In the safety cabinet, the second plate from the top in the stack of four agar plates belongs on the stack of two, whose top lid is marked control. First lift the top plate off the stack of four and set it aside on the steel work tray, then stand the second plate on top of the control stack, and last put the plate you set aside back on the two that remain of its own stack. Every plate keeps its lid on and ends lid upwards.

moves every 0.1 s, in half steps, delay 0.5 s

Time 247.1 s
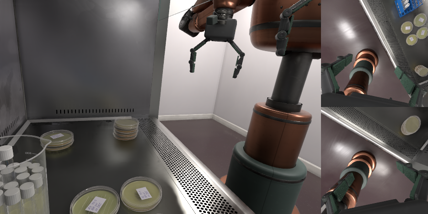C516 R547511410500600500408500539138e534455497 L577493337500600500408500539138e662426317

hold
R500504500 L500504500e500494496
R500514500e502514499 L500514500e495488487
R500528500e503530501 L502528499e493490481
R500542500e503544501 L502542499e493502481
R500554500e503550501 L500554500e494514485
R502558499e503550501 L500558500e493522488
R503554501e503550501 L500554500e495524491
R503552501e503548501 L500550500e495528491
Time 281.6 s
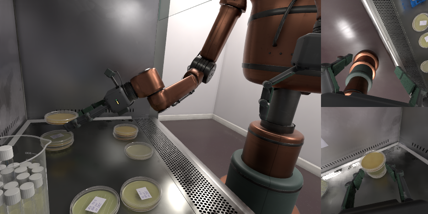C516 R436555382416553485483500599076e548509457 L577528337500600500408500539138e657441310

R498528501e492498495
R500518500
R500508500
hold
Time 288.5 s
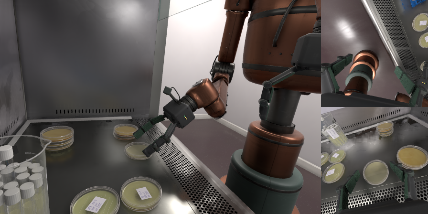C516 R491568378429564471463500593106e578510473 L577528337500600500408500539138e657441310

hold
R500500500500502500483
hold
hold
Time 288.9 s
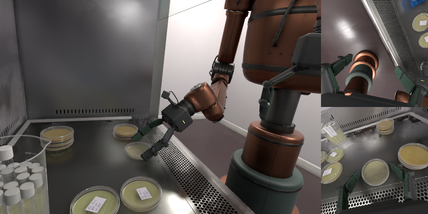C516 R490571378429564471463500593106e577510472 L577528337500600500408500539138e657441310

hold
hold
hold
R508498505
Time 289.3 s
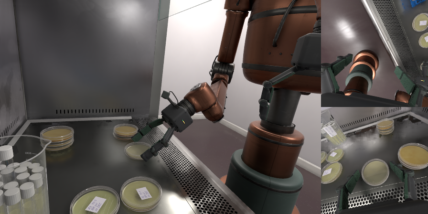C516 R490571378429564472463500593104e578511471 L577528337500600500408500539138e657441310

R519496512500500500497
R538496524e523490528
R556496532
R568498541
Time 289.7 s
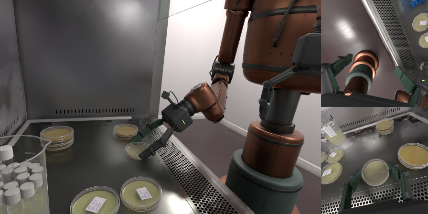C516 R490571378429564472463500593091e578511471 L577528337500600500408500539138e657441310

R572500543
R573500545
R573498545
R573500545
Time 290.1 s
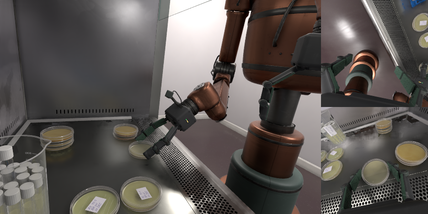C516 R494570380429564472463500593091e580510474 L577528337500600500408500539138e657441310

R573500545e550468545
R566500540
R554500533
R539500523
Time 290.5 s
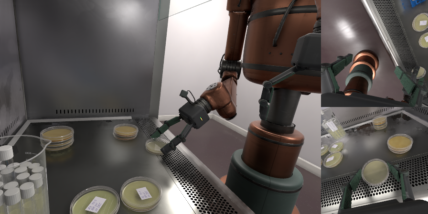C516 R507570389429564472463500593091e591506482 L577528337500600500408500539138e657441310

R526500517
R516500511
hold
hold
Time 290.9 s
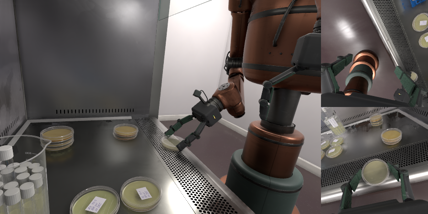C516 R520570397429564472463500593091e600500490 L577528337500600500408500539138e657441310

hold
hold
hold
hold
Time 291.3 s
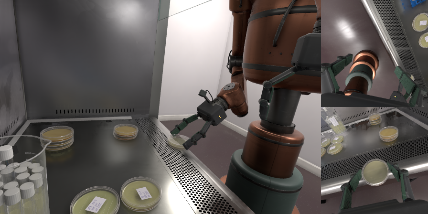C516 R525570400429564472463500593091e605497493 L577528337500600500408500539138e657441310

hold
hold
R500502500500500500515
hold
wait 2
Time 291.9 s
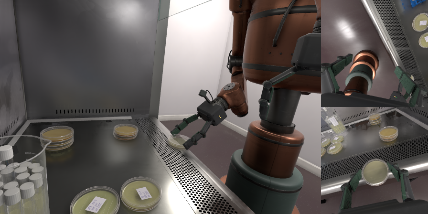C516 R525570400429564472463500593091e605497493 L577528337500600500408500539138e657441310

R500498500
hold
R506502503
R518506508499500505500
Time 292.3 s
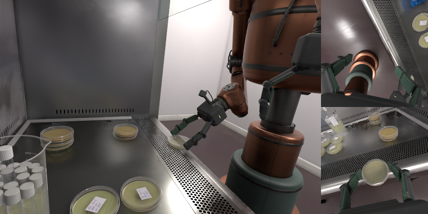C516 R525571400429564472463500593102e605497493 L577528337500600500408500539138e657441310

R531514514495500512500
R541524518492498518500
R539528514491498517500
R526526508494498513500
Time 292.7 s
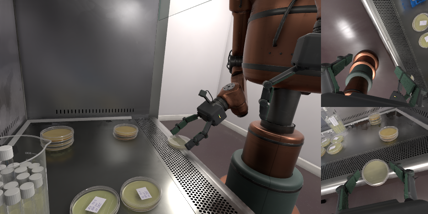C516 R525570400429564472463500593106e605497493 L577528337500600500408500539138e657441310

R513518502
hold
hold
hold
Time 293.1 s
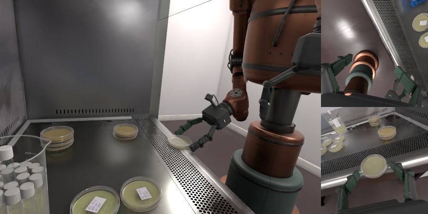C516 R531573402424557470463500593106e606496495 L577528337500600500408500539138e657441310

R499498503498500501500
hold
hold
R501500502
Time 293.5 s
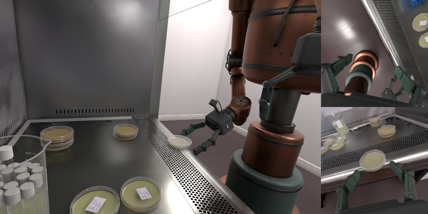C516 R534577403422554468463500593106e604496496 L577528337500600500408500539138e657441310

hold
hold
hold
R500500500501500502461
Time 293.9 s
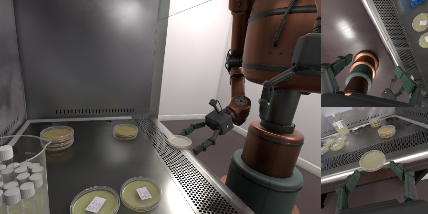C516 R533576403421553468463501593106e603496496 L577528337500600500408500539138e657441310

hold
hold
hold
hold
hold
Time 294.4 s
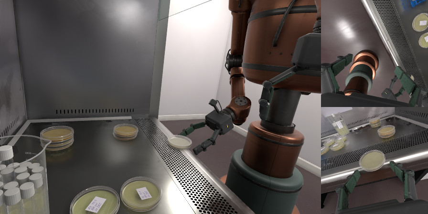C516 R534576403421553468463500593105e603496496 L577528337500600500408500539138e657441310

hold
hold
hold
hold
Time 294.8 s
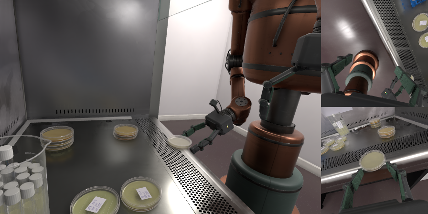C516 R534576403421553468463500593076e603496496 L577528337500600500408500539138e657441310

R497500499500500500490
hold
hold
hold
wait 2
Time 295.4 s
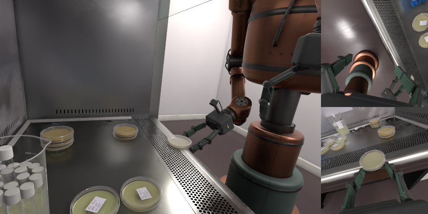C516 R534576403421553468463500593072e603496496 L577528337500600500408500539138e657441310

R497496499
R497494499
R497490499
R500490500
hold
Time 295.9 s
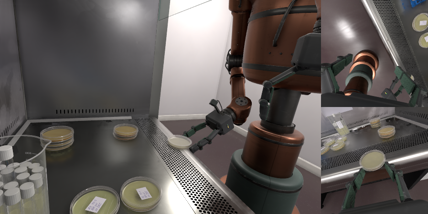C516 R534576403421553468463500593072e603496496 L577528337500600500408500539138e657441310

hold
hold
hold
hold
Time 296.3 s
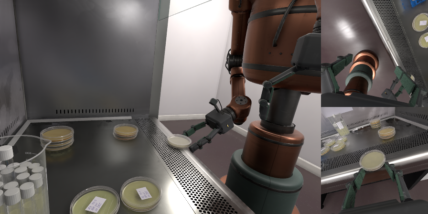C516 R533575403421553468463500593072e604496496 L577528337500600500408500539138e657441310

R500488500
R501474502
R503454501
R499440503
R477430504500502500500
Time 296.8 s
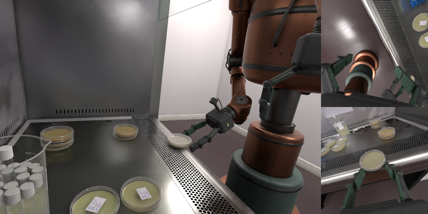C516 R534575403421553468463500593072e604495497 L577528337500600500408500539138e657441310

R449432512
R417450517500504500500
R397470519
R386484519499504503500
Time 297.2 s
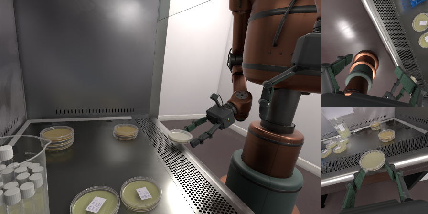C516 R534569403421553468462500593072e606494498 L577528337500600500408500539138e657441310

R384488520499506503500
R387490518e435524496
R395490518500504500500e431520501
R408492517e435514504
